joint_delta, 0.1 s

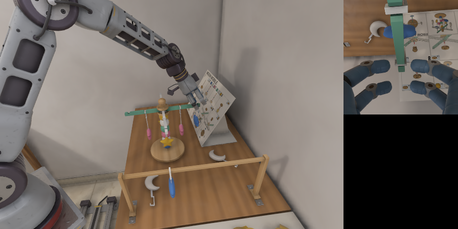R joints 10 31 94 -31 34 -30, 955 -185 1004, 35 -35 -87, 73 69 1, 28, tips 19 -22 130, 18 22 131, -18 22 131, -18 -22 131. Torso joints 387. Base. Camera 364 -535 1382, 63 56 -53, 63 -78 -8

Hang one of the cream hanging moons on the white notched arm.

R524493473578545461499t500499500i500500500m500500500r500500500 B500500500
